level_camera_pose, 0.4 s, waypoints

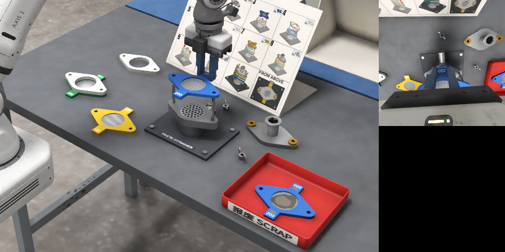R 62 824 1352, 0 100 0, 80 0 -60, 25. Base. Camera 978, 1 59 81, 100 -2 0
R515706588500600500580500440025 B500500500

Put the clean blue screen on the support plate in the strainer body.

R516710588500600499580500440001
